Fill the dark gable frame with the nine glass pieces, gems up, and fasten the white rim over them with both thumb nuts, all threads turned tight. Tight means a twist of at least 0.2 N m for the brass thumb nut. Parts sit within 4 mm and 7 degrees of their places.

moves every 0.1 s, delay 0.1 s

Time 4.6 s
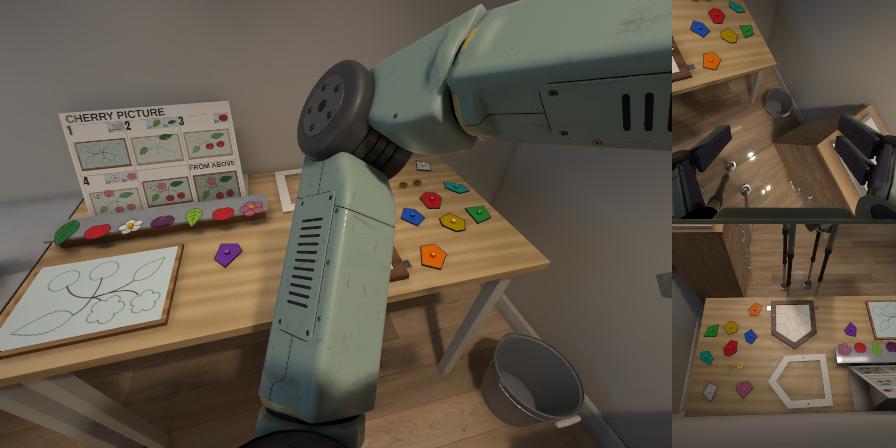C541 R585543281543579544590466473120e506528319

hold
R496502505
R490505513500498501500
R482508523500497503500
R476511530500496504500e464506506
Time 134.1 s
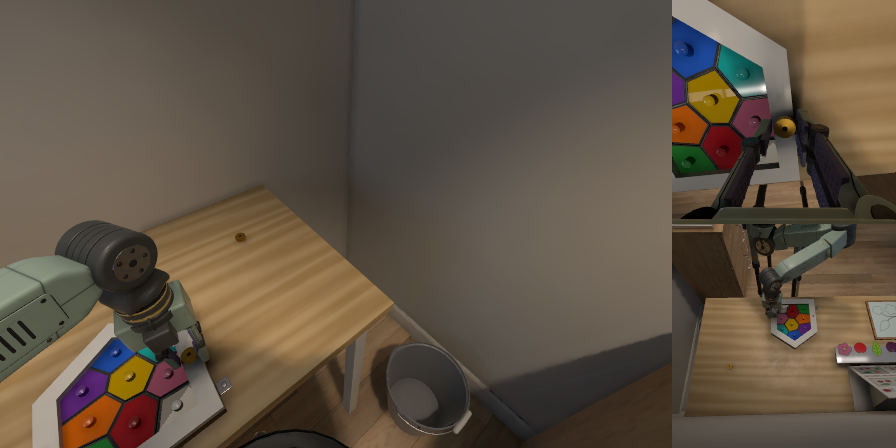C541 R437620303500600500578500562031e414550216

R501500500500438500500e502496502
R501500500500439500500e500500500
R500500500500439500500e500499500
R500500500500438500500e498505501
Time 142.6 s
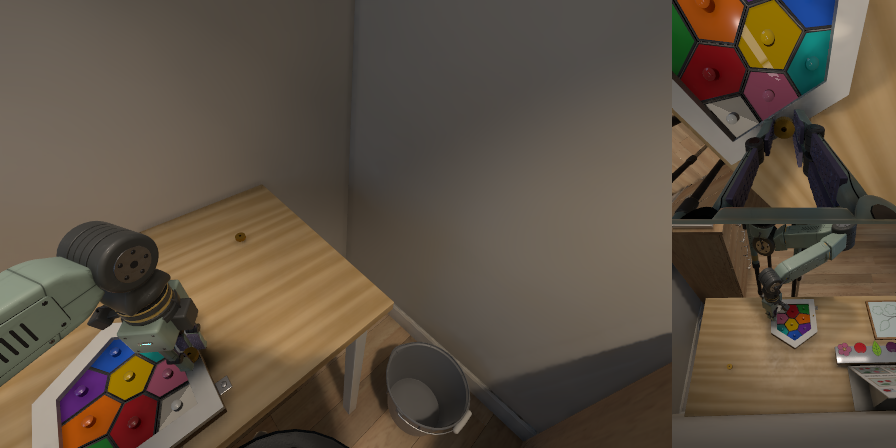C541 R437620303500600500503500600023e413554217

R499500499500563500500
R499500500500562500500
R499500500500562500500
R499501500500562500500
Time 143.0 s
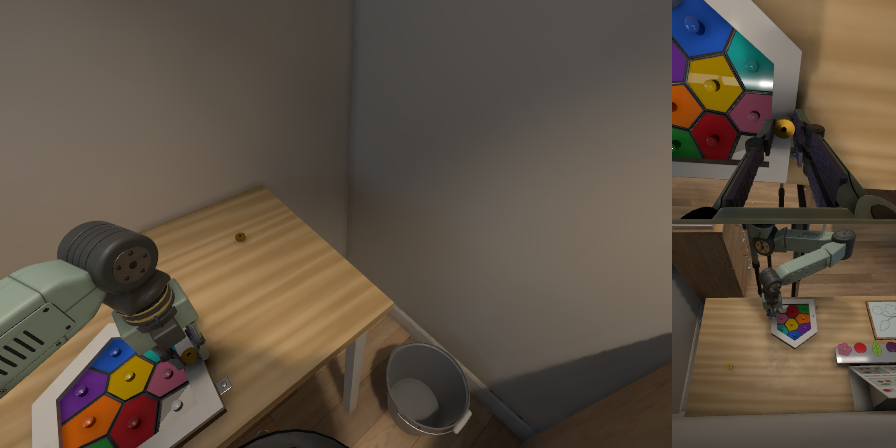C541 R437620303500600500579500561023e410563217

R499501500500562500500
R499501500500561500500
R499501500500561500500
R499501500500563500500e500502501
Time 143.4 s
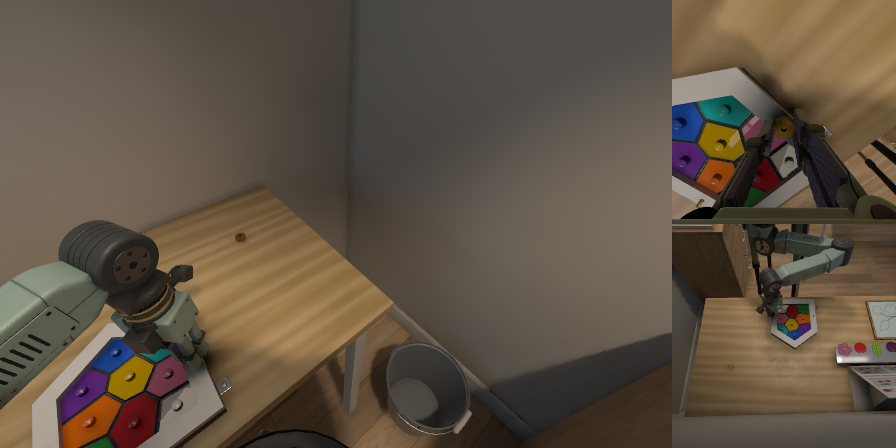C541 R437620304500600500598500478023e408570219

R499501500500563500500
R500501500500563500500
R500501500500562500500e500497498
R500501500500562500500
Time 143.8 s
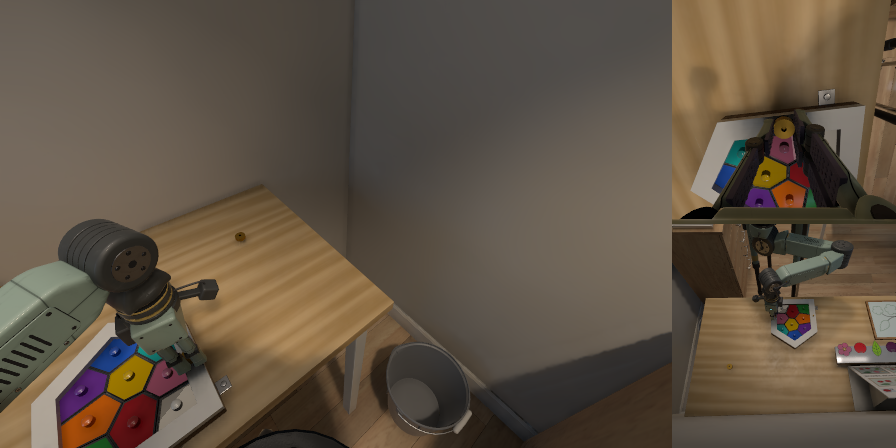C541 R437620304500600500544500410023e408572219

R500501500500561500500e499505500
R500501500500563500500e500501500
R500501500500562500500e501494499
R500501500500562500500
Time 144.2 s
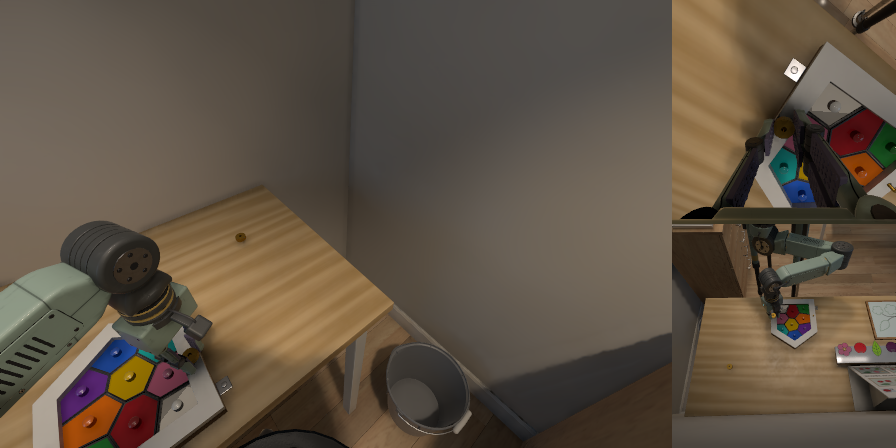C541 R438620303500600500458500409023e408572219

R500501500500562500500
R500501500500562500500
R500501500500562500500
R500501500500549500500
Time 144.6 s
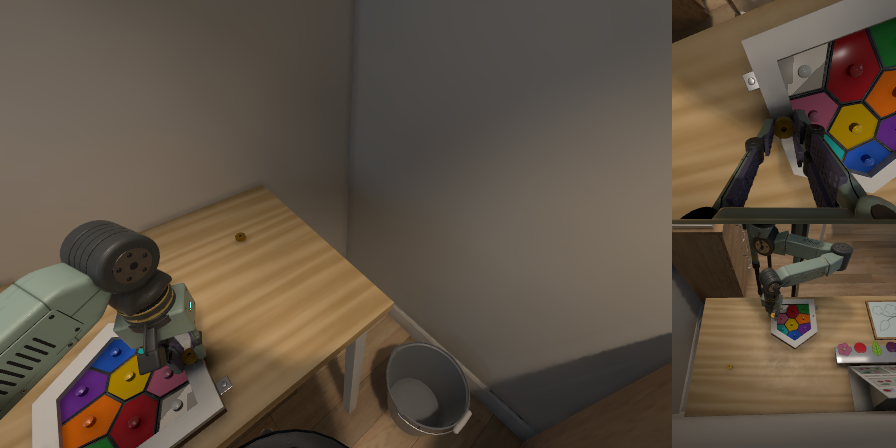C541 R437620303500600500403500475023e408575220

R500501500500526500500
hold
hold
hold
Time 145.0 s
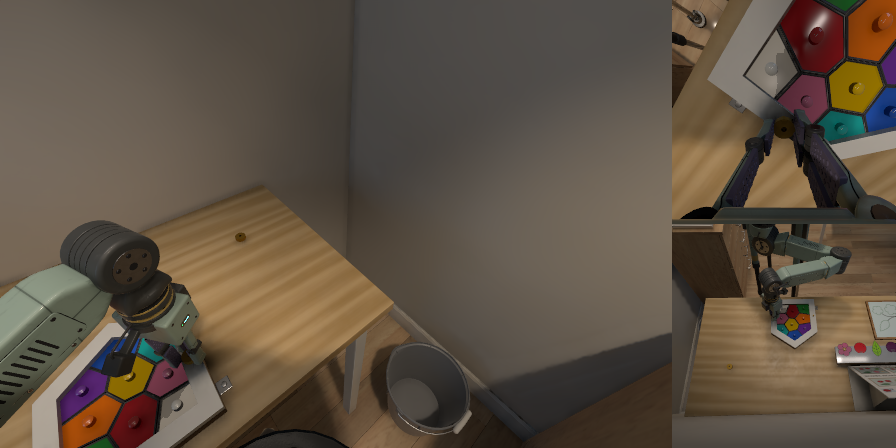C541 R437620304500600500402500520023e407579221

R501501500500499500510
R501501500500499500507
R500500500
hold
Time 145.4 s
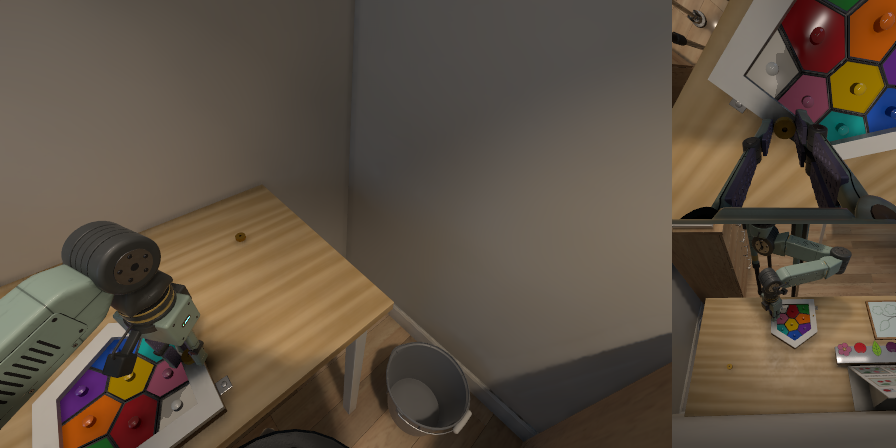C541 R438621303500600500402500520030e407579221

R500500500500487500500
R500500500500463500500
R500500500500445500500
R499499500500440500500
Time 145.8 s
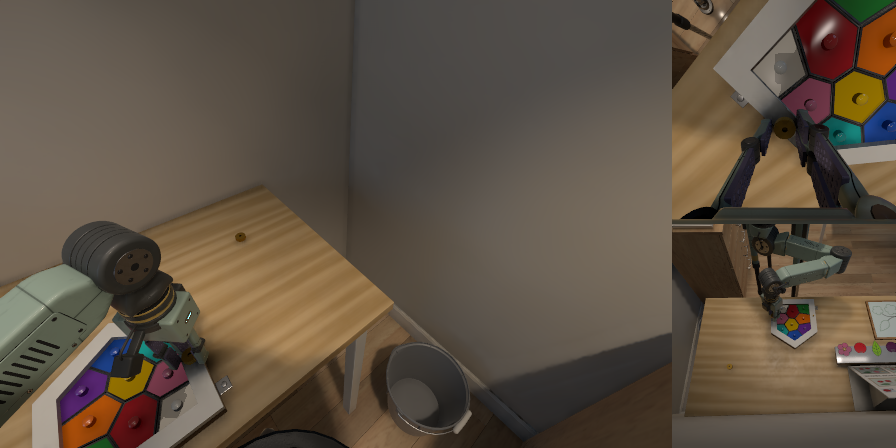C541 R438621303500600500400500496031e407577220

R499499501501437500500
R500500500501438500500
R500500500500439500500
R500500500500438499500
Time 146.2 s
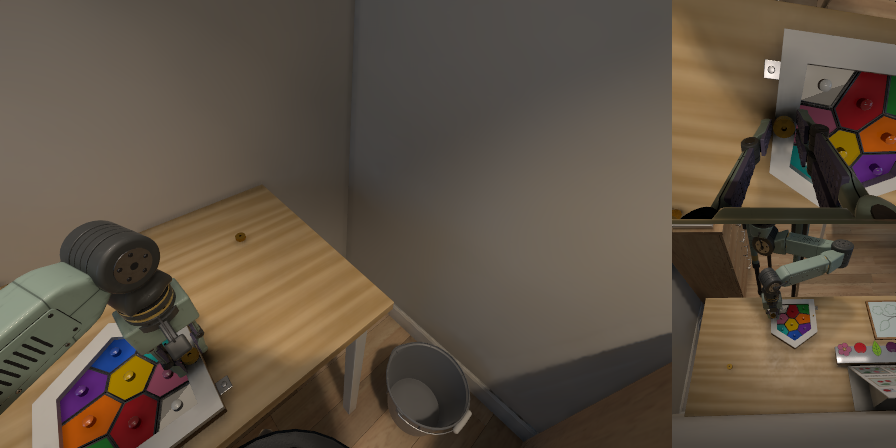C541 R437620304499600500439500421031e408570219

R500500500500439499500
R500500500500438500500
R499500500500438500500
R499500500501439500500
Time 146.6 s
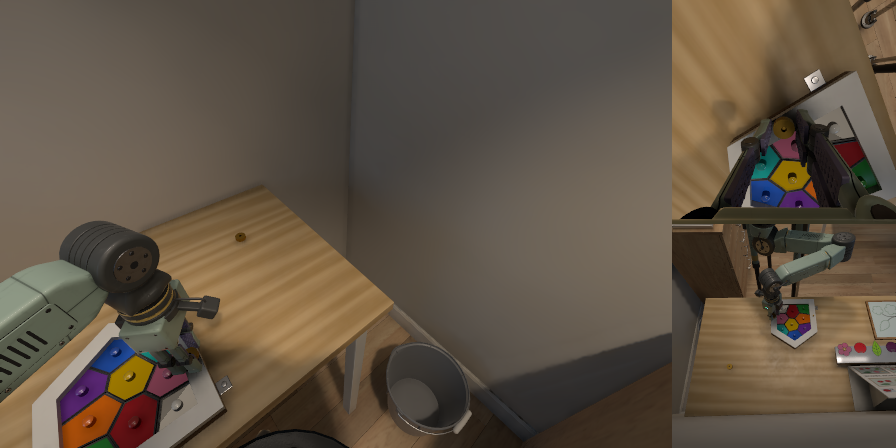C541 R437621304500600499523499403031e410563218

R500500500501437500500
R500500500500438500500e507476498
R500500500500438500500
R500499499500437500500e505487499
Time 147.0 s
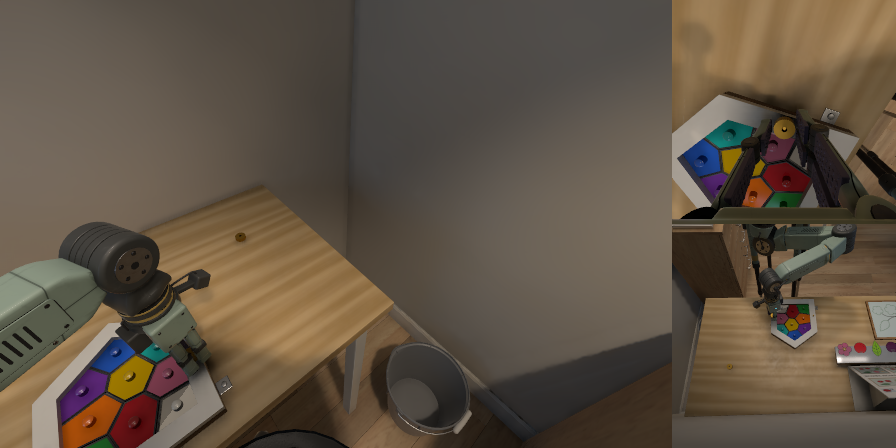C541 R437621304500600500590500456031e412554217

R500500499500438500500e502495499
R500500500500439500500e500499500
R500500500500438500500e499501498
R501500500501437500500e502497499
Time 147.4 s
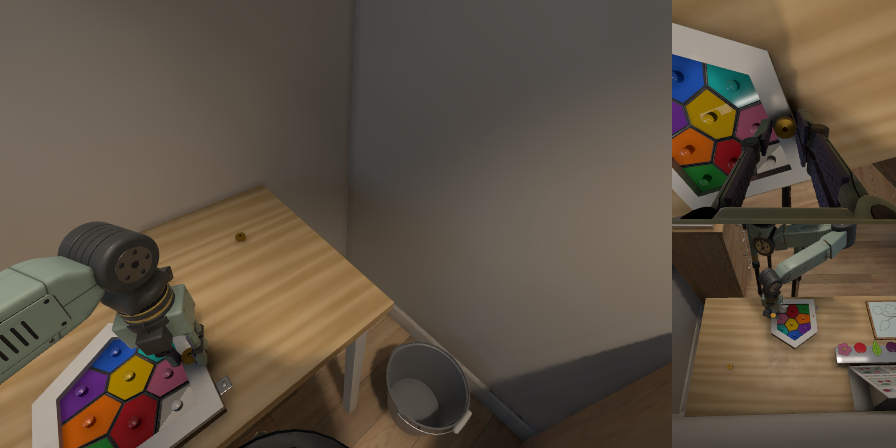C541 R437620303500600500591500542031e414550217

R500500500500438500500e499502498
R500500499500438500500
R500500500500438500500e499502500
R501500500500438500500e500500500
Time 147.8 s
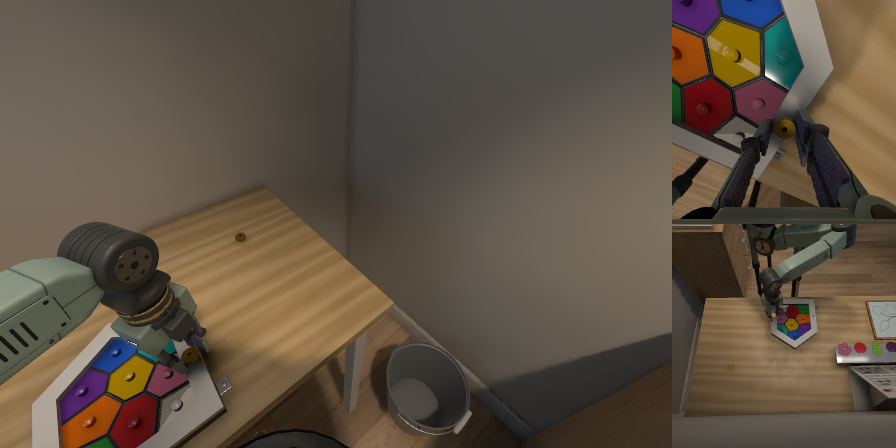C541 R437620303500600500524500597031e414550216

R501500501500438500500e501495501
R500500500500437500500e501497500
R500500500500451500482
R500500500500475500500
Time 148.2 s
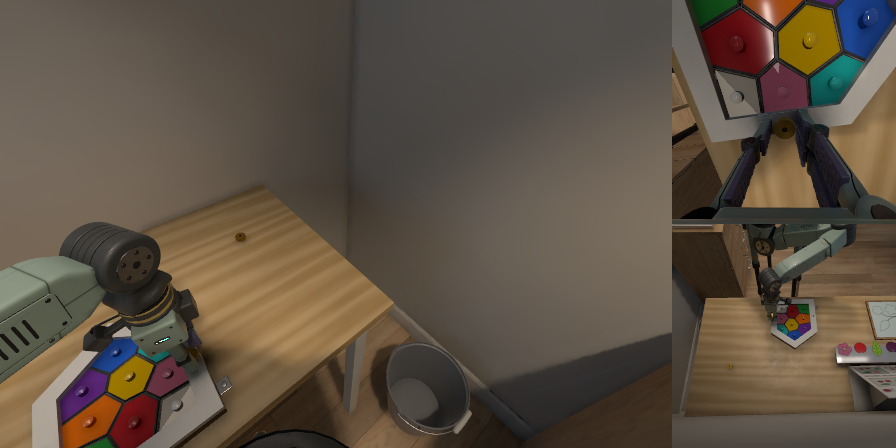C541 R437620303500600500440500580031e414549217

hold
hold
hold
hold
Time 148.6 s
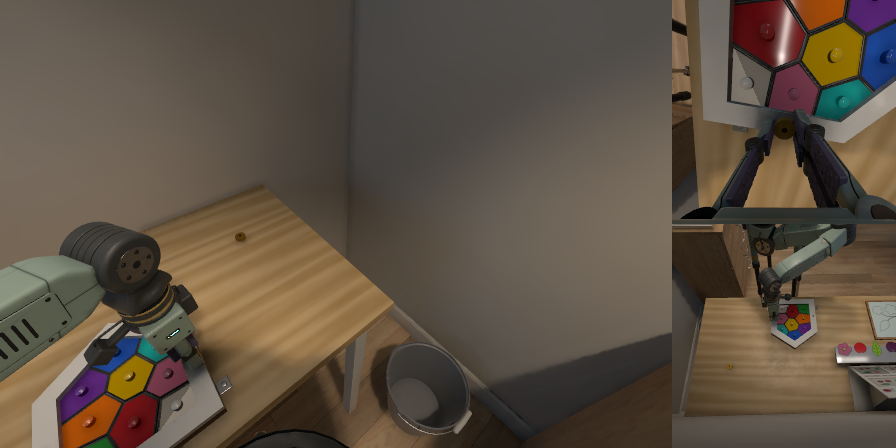C541 R438620303499600500424500565024e415548217

R500500500500513499500e496510498
R500500500500537499500
R500500500500555500500
R500500500500561500500
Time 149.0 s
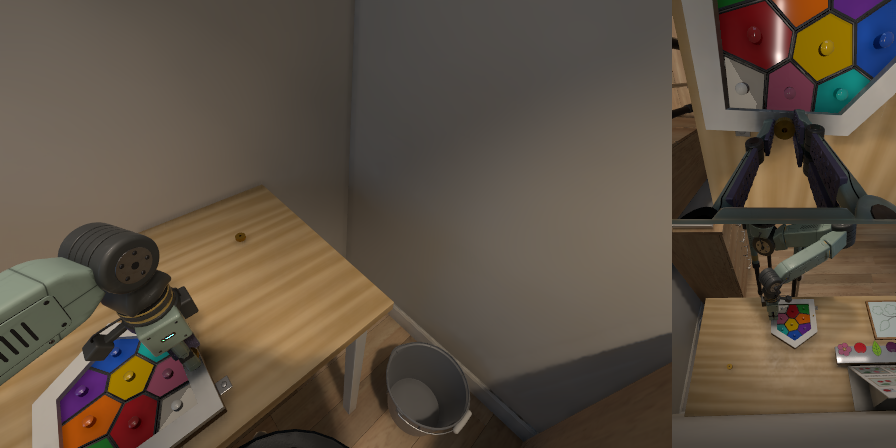C541 R437621303500600500441500581023e413551217

R500500500500561500500
R500500500500562500500e494523502
R500500500500563500500
R500500500500561500500
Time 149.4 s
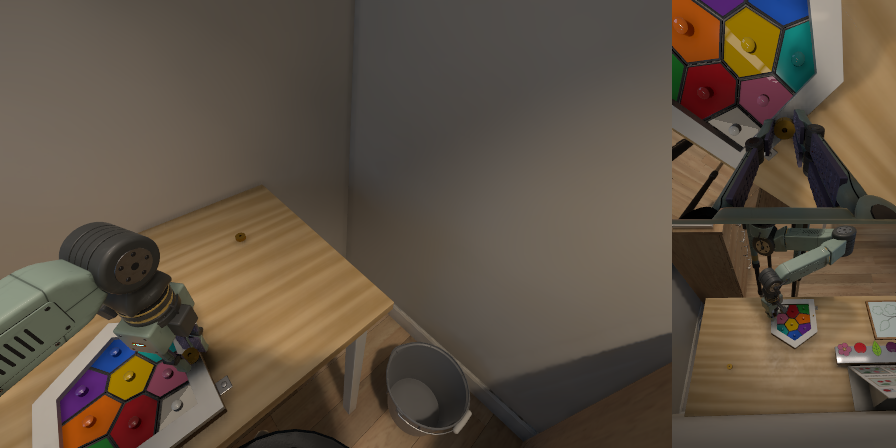C541 R437621303499600500525500597023e411560217

R500500500500562500500
R500500500500563500500e496521503
R500500500499563500500
R500500500499563500500
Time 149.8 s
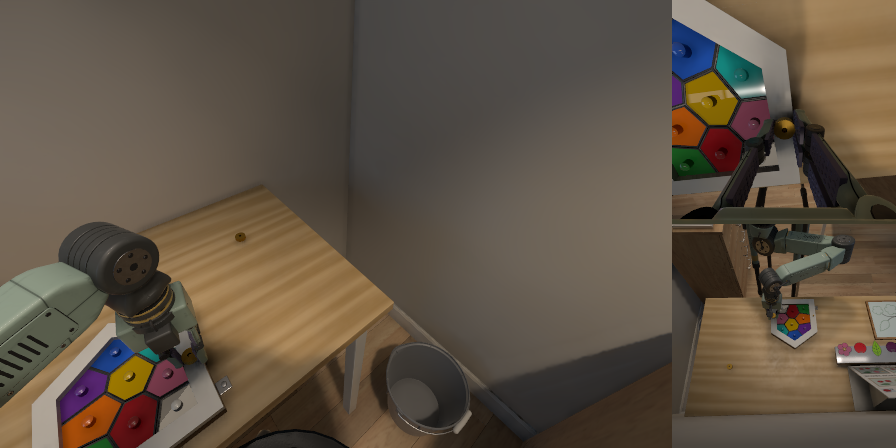C541 R437621304500600500590500543023e409568218

R500500500500561500500e499507500
R500500499500562500500e501497499
R500500499500563500500
R500500499499562500500e499502500
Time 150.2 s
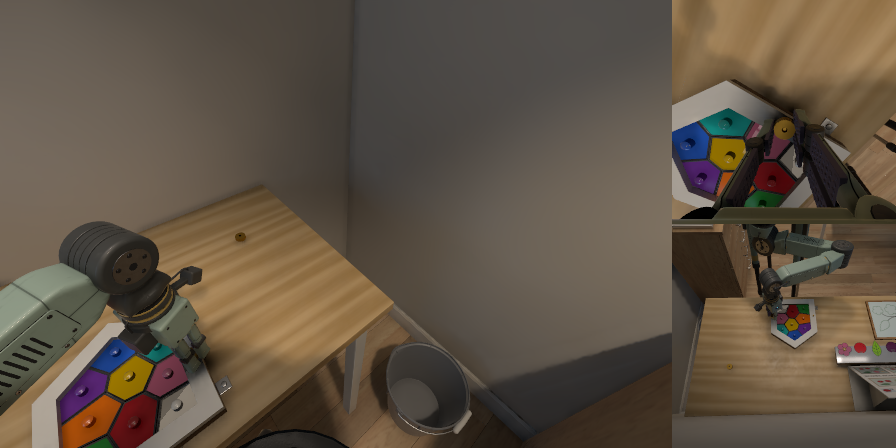C541 R437621304500600500590500456023e408571219

R500500500500562500500e501494500
R500500500500562501500
R500500500500563501500
R500500500500562501500e500498500
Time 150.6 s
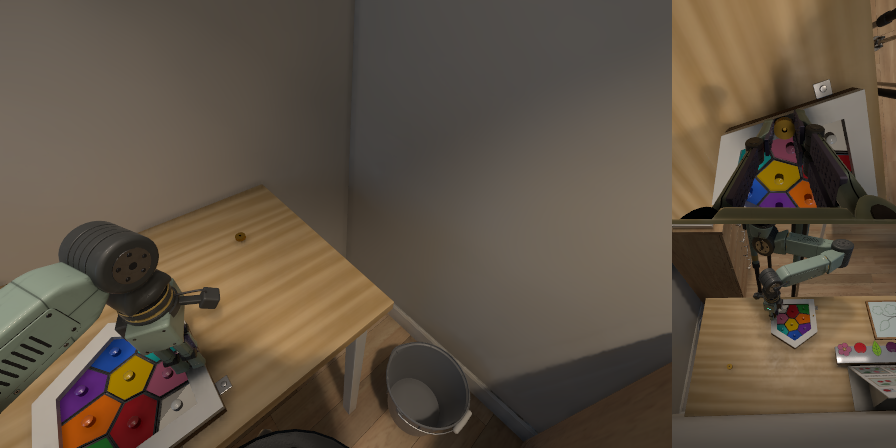C541 R438620304500600500523500403023e408571219

R499500500500561500500
R499500500500562500500e500503501
R499500500500563500500e501496500
R500500500500561501500e501492500
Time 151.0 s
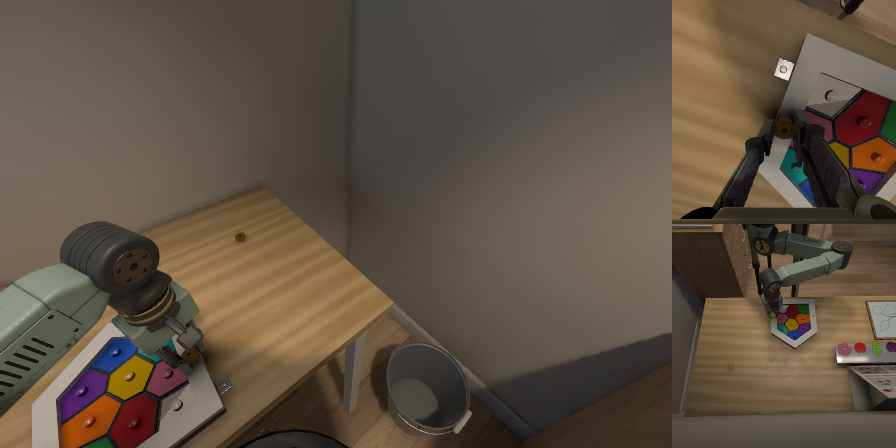C541 R438620304500600500438500421023e408573219

R500500500500562501500
R500500500500563500500
R500500500500548500500
R500500500500526500500
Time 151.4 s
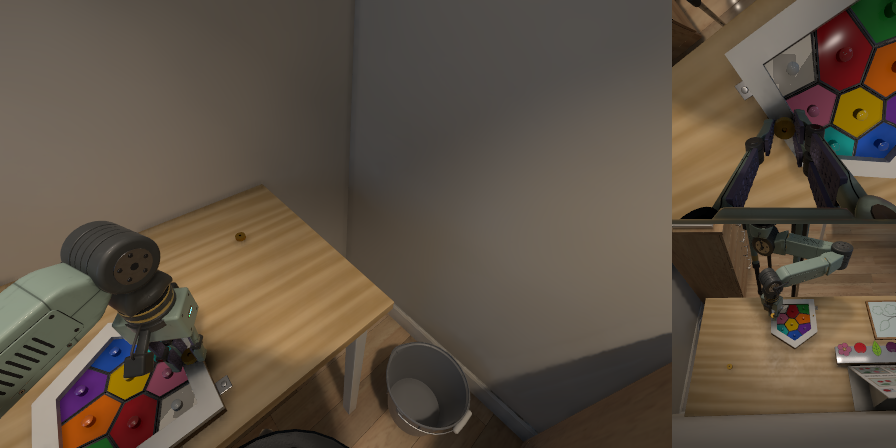C541 R438620303500600500400500497023e408574219

hold
hold
hold
R500500500500500500510
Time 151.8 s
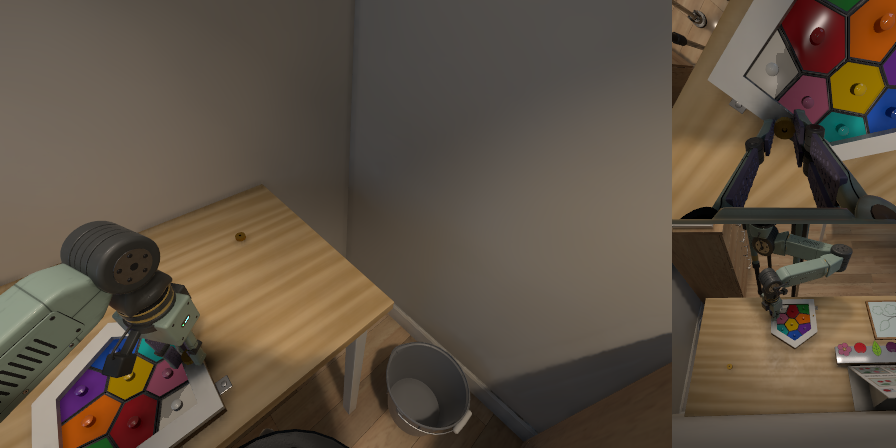C541 R438620303500600500402500520023e408576220

R500500500500500500507
hold
hold
R500500500500487500500
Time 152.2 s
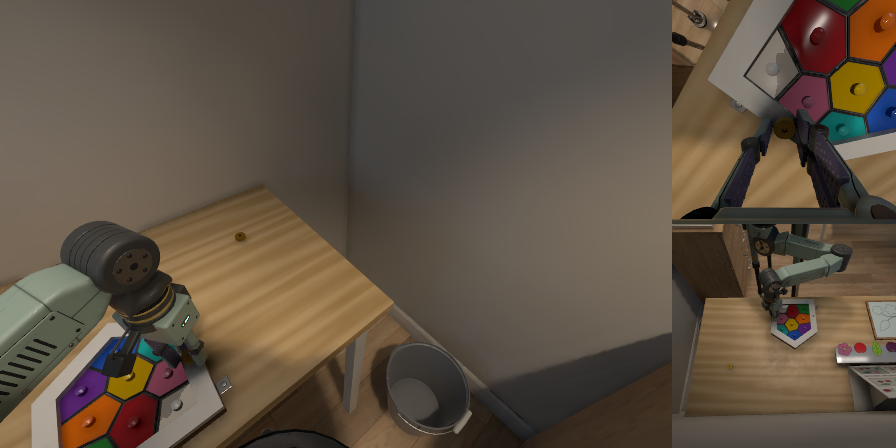C541 R438620303500600500402500520030e408575220

R500499501500464500500
R500499501500447500500
R500499500500440500500
R500500500501439500500
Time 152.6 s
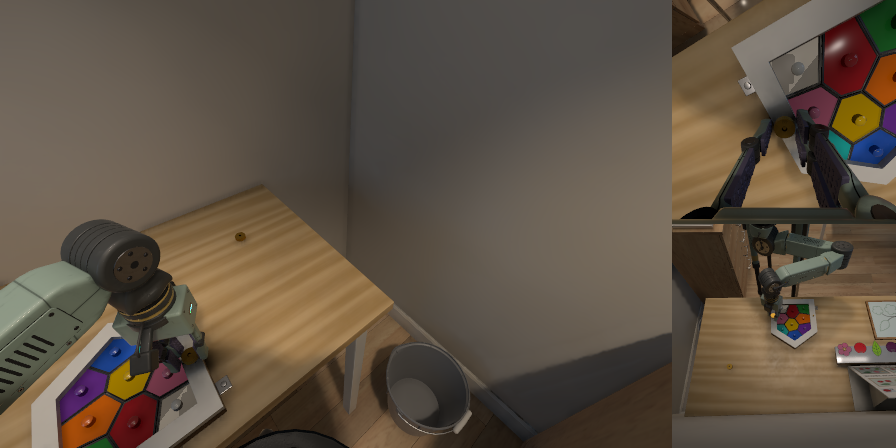C541 R438620304500600500406500466030e408572220

R499500500501440500500
R499500500500440500500
R499500500500439500500
R500500500500440500500
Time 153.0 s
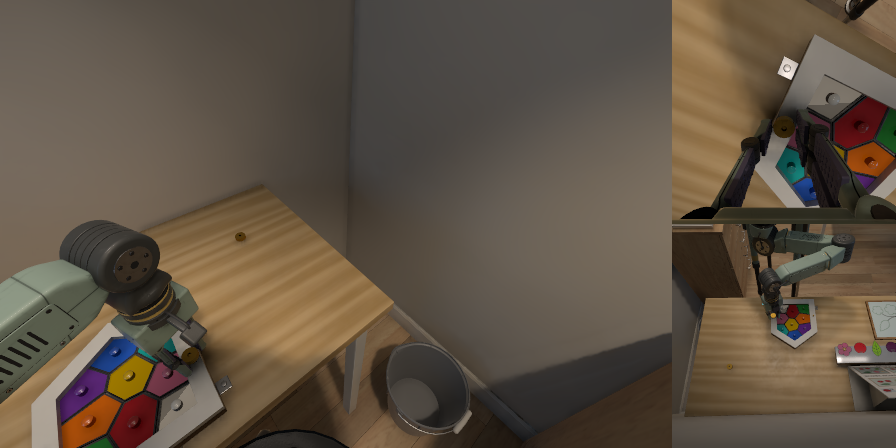C541 R437620304500600500465500406030e409565218

R500500500500440500500
R500499500501440500500
R500500500501440500500
R500500499500441499500
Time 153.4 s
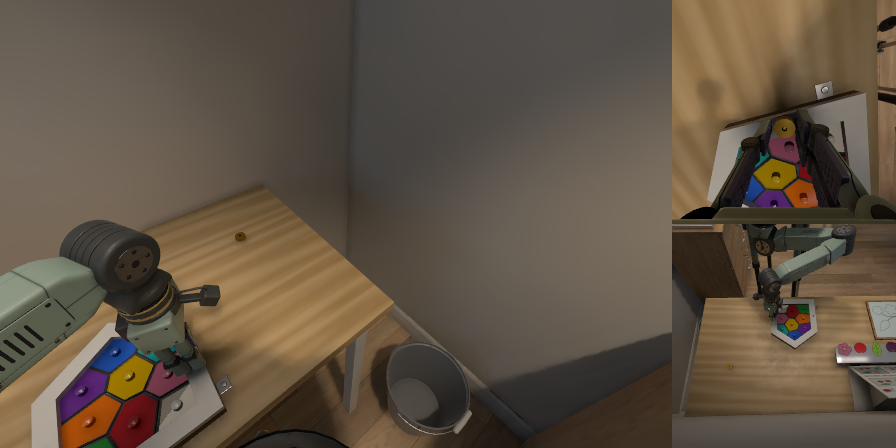C541 R437620304499600500548500412030e411557217

R499500500500439499500
R499500500500440500500e502492497
R500500499500440500500
R501500499500441500500e499503499
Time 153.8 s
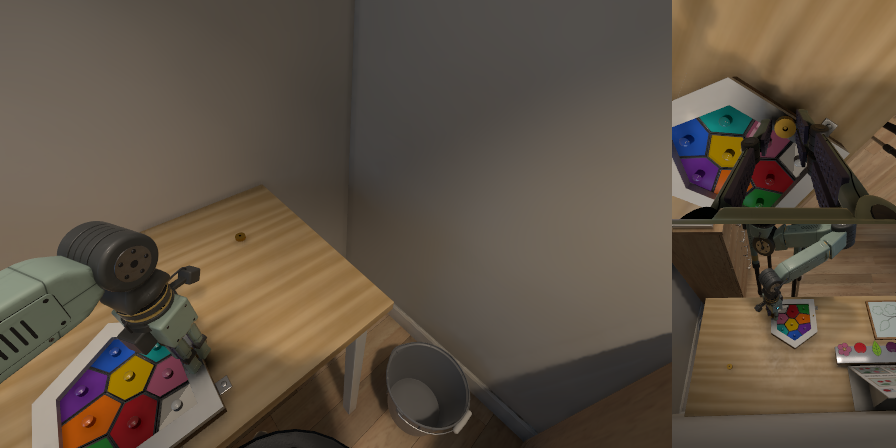C541 R437621303500600500598500480030e413551217

R500500500500440500500e500501499
R500500500500439500500e499503500
R500500500500439500500e500500500
R501500500500453500482
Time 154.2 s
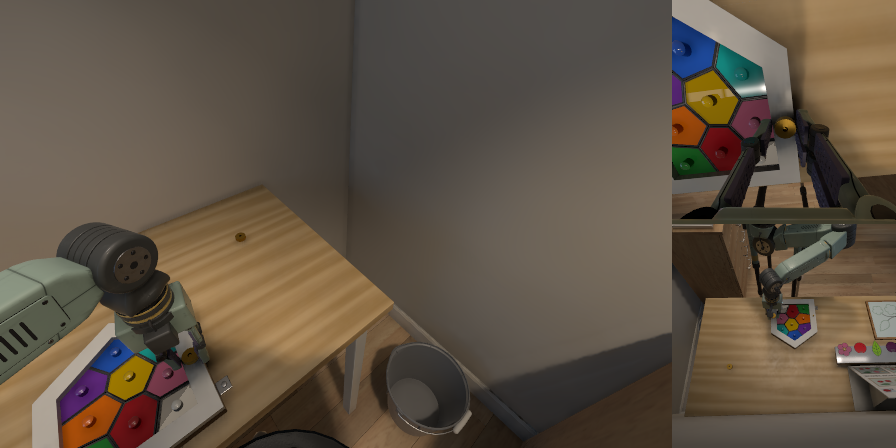C541 R437621303500600500579500561030e414551217

R500500500500474500500
hold
hold
hold
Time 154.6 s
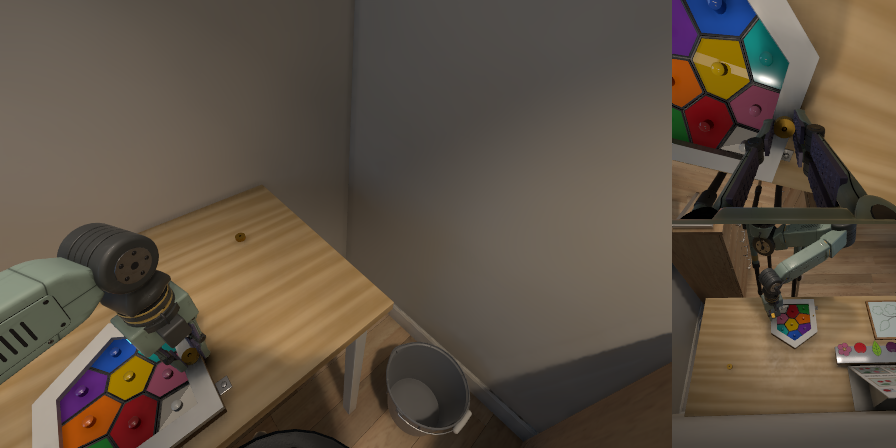C541 R437621303500600500555500584024e414549216

hold
R499499500500514501500
R499500500500537501500
R499500500500555500500
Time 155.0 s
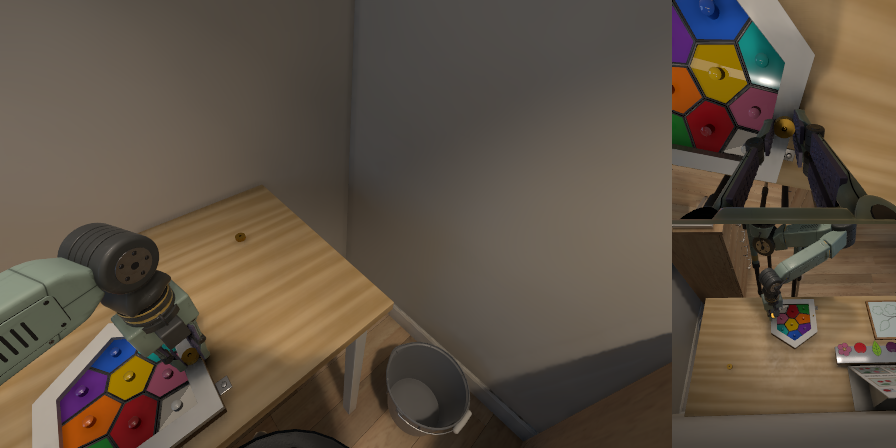C541 R437621303500600500566500575023e414550216

R499500500500561500500e492526500
R499500500500563500500
R500500500500562500500
R500500500500562500500
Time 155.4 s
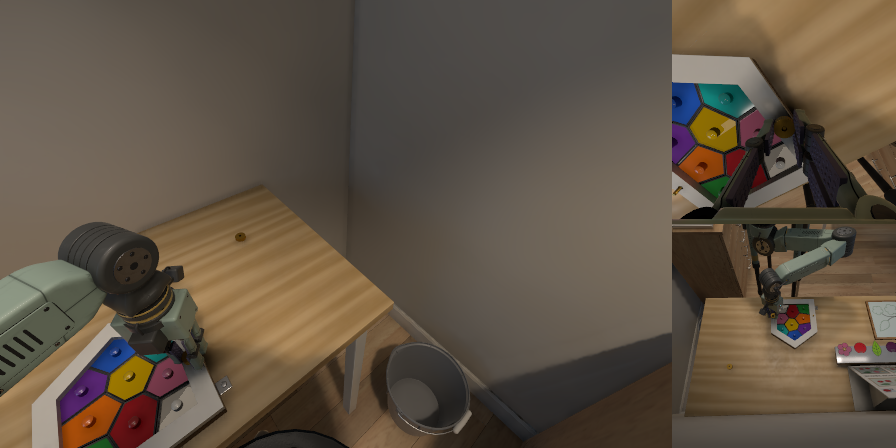C541 R437621303500600500600500499023e411559217

R500500500500563500500
R500500500500563500500
R500500500500563500500
R500500500500562500500
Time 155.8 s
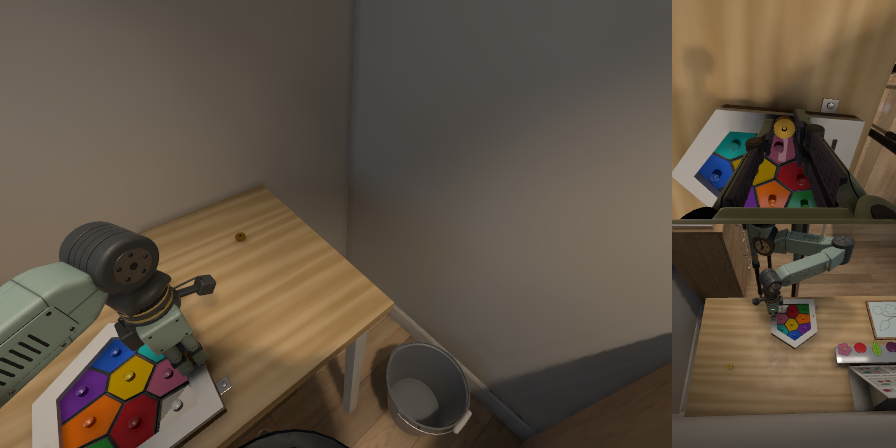C541 R437621303500600500562500422023e409567218

R501500500500563500500
R501500500500563500500e499503500
R501500500500562500500e500498499
R500500499500549500500
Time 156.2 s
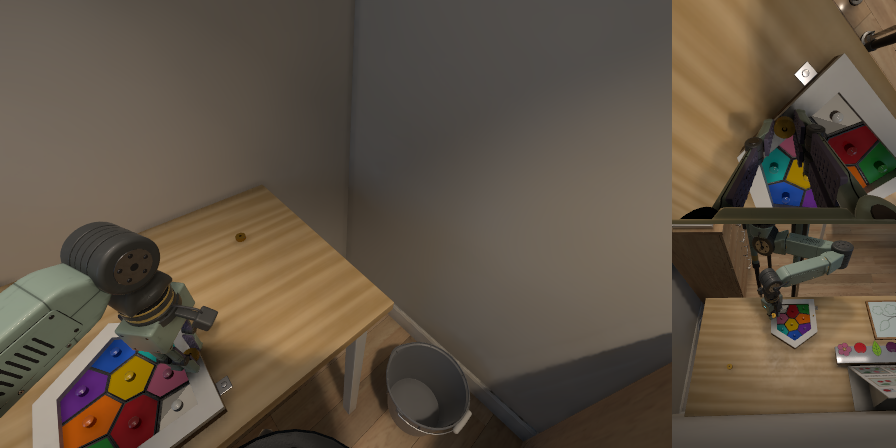C541 R438621304500600500477500403024e408573219

R499500500500525500500
hold
hold
R500500501500517501500
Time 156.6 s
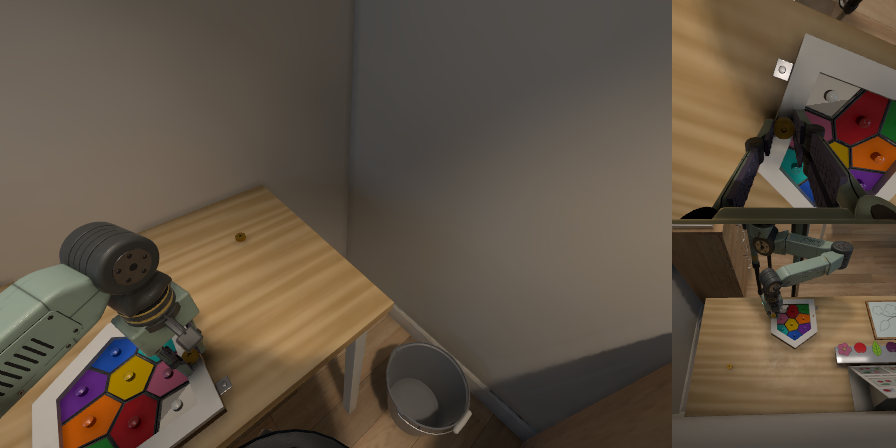C541 R438621303500600500447500415023e408573219

R500501501500531501500e499500500
R500501501500526500500e500496499
hold
hold
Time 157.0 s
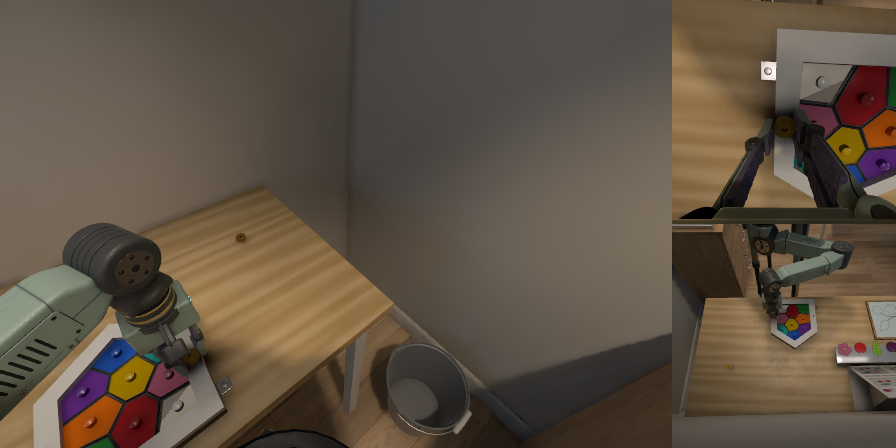C541 R438621304500600500425500434024e408573219

hold
R500501499500500500512
hold
hold
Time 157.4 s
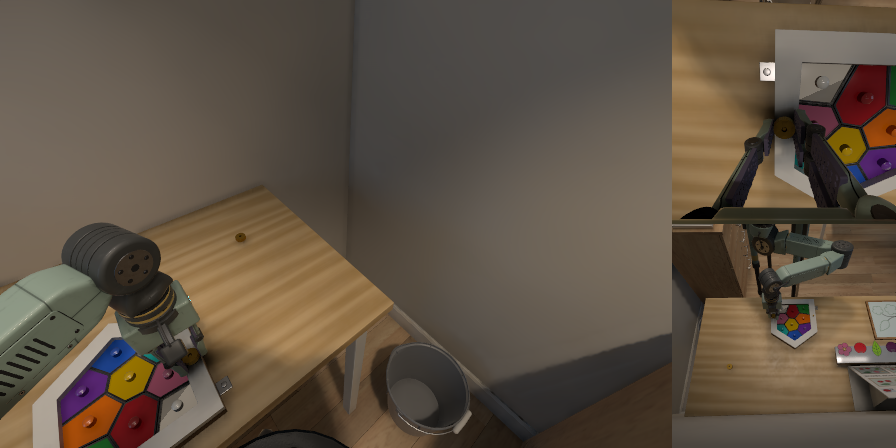C541 R438621303500600500424500435027e408573219

hold
hold
hold
R500489500500499500506
R500479502501496500500
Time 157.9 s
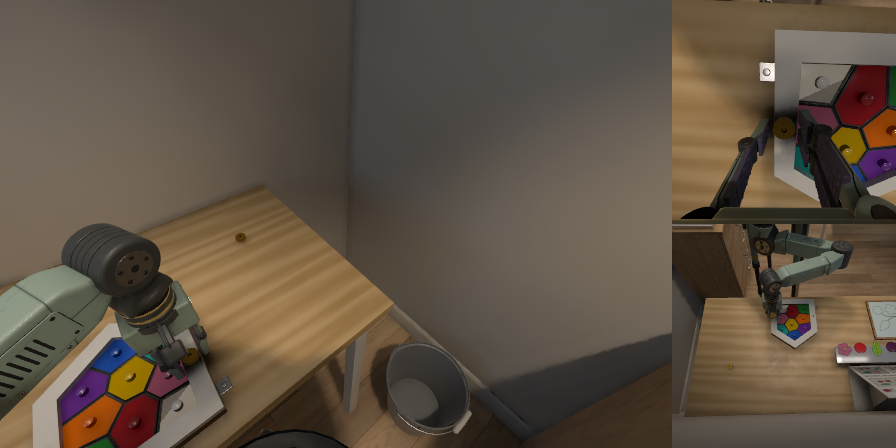C541 R438621303500600500424500434035e408573219

R501477509503487501500
R502481516505479501500
R503487523506473501500
R503494525507470501500
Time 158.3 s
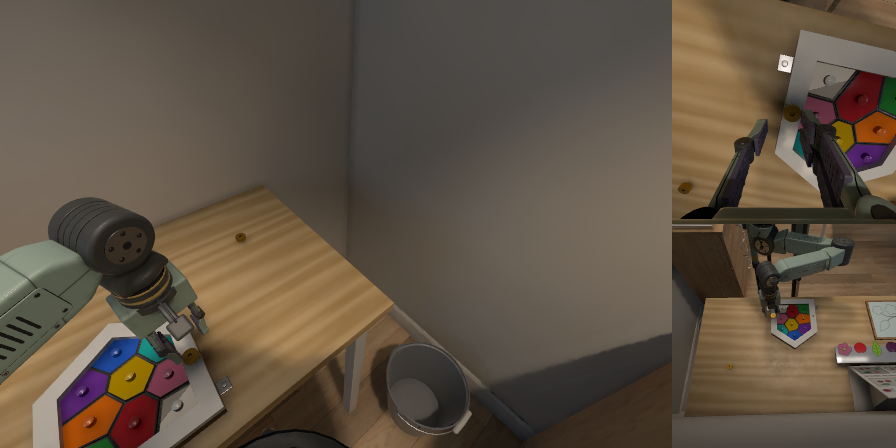C541 R438612308498600505440503420042e408567221

R503499525507470500500
R502500525508470499500
R502500523509471498500
R502499522509471498500
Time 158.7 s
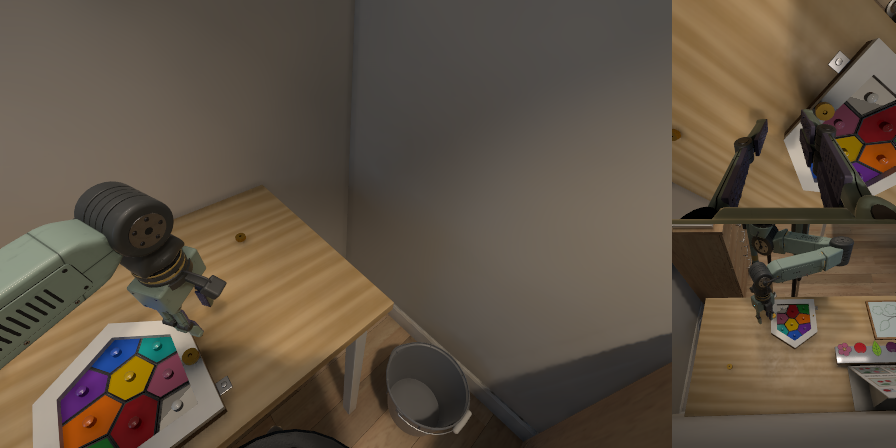C541 R439611318494599513480512403041e407562227

R502499521509471497500
R502500521509471497500
R502500521509471496500
R503500521510471495500
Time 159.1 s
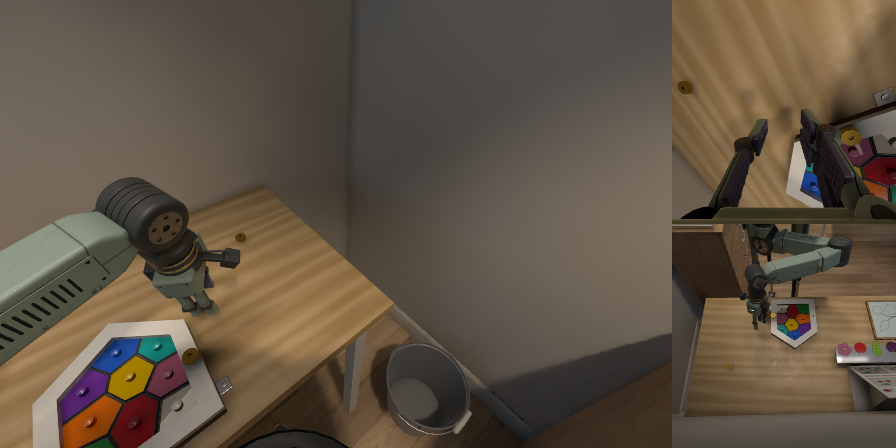C541 R440611327491597522522524405041e407560232

R502500520510471495500
R502500520510471494500
R502499520510472493500
R502499520511472492500
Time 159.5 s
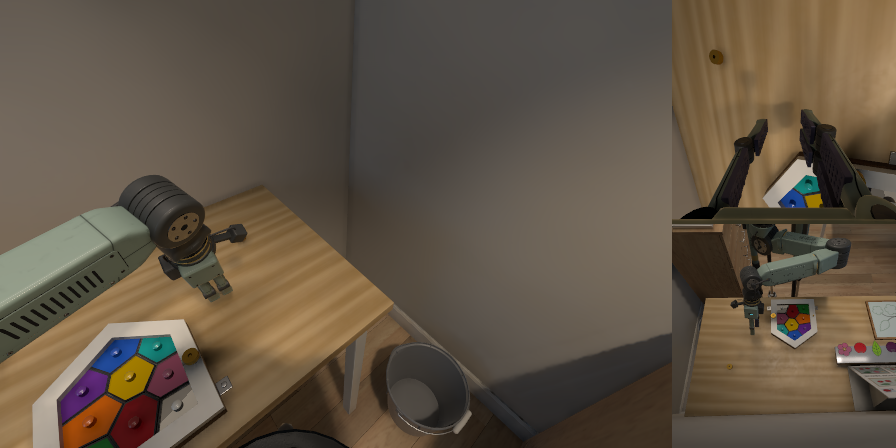C541 R441611336487594531560532426041e407558236

R502499520511472492500
R502500519511473492500
R503500521512473491500
R502500521512473490500
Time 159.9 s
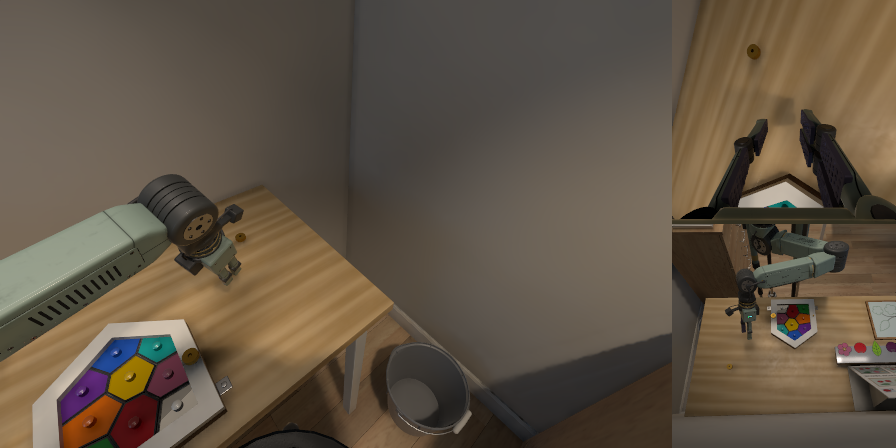C541 R442611344484590540586533461041e406559241

R502499521512473489500
R502499521512474489500
R503500522512475489500
R503500522512475488500
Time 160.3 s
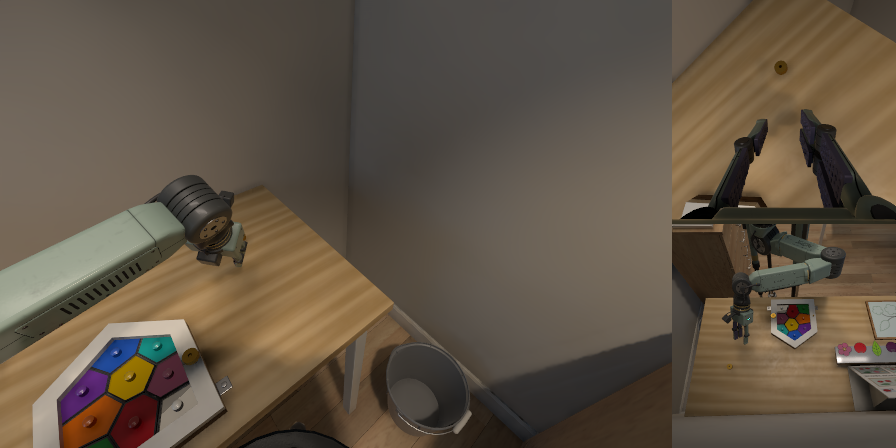C541 R443611353481586548598521502041e406562247

R503500524513475487500
R503500525513476487500
R503501525513477487500
R503503524512479487500
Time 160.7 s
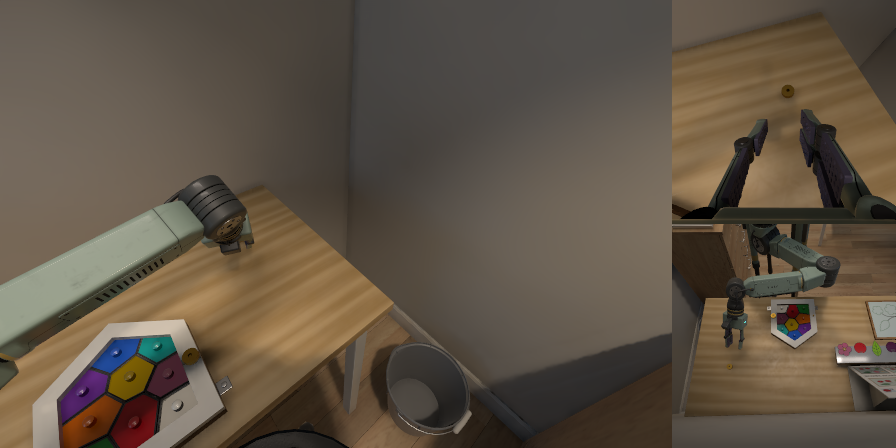C541 R444611364478580555592500538041e405567255

R502507518509484490500
R501509511507489493500
R500508505505493496500
R500505502503496497500
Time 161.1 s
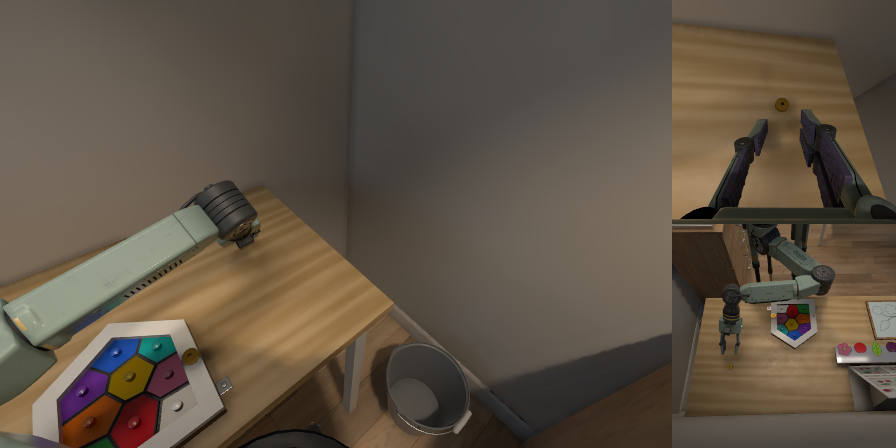C541 R445614370476576560581482556042e406574261

hold
R500501500
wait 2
R497501505496499498500
R494501511491497495500
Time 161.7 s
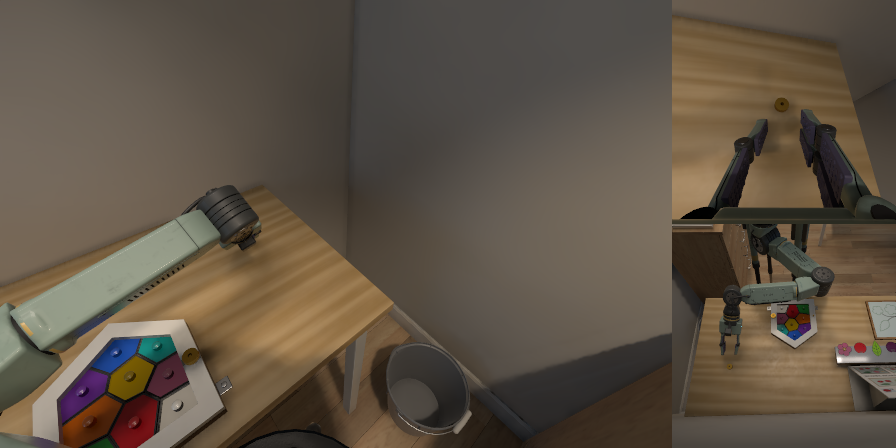C541 R445615370476576561579480557042e405576261

R492501516486496492500
R491502518483495489500
R490504519479494488500
R491506518478493488500
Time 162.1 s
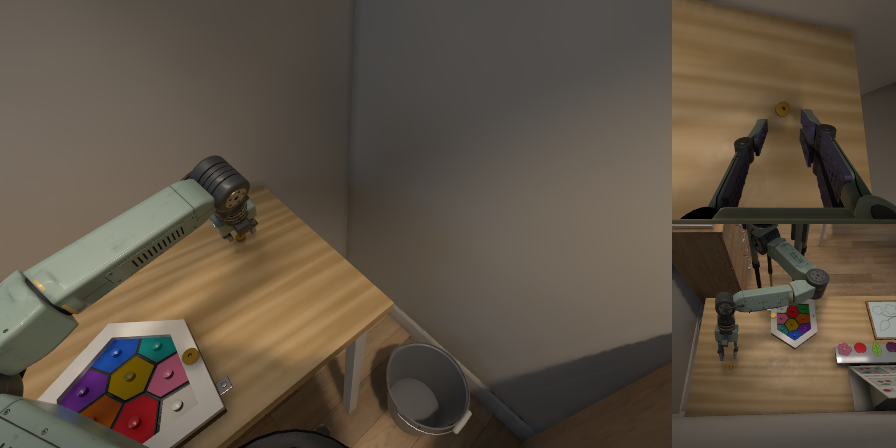C541 R441616376482588545574482565041e408573271

R492509517477492489500
R493514514478493490500
R495518509482494492500
R497520505487495494500
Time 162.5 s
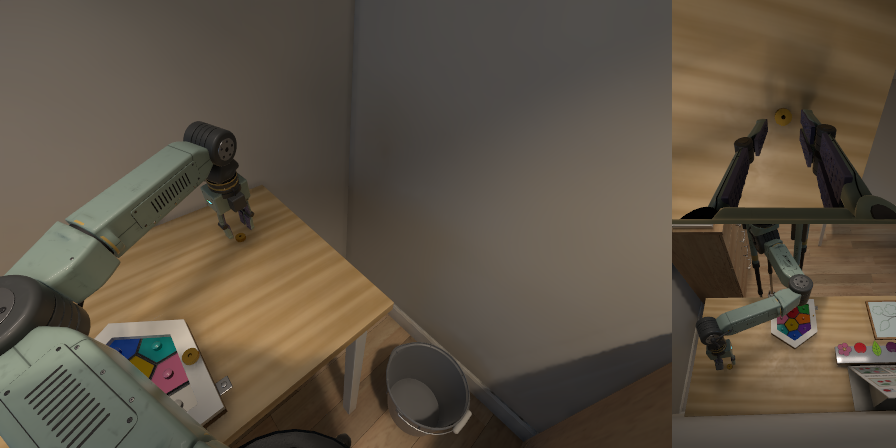C541 R438619383495599512565494576041e416571290

R499518502493497497500
R499513500498499500471
R499506500
R499502500
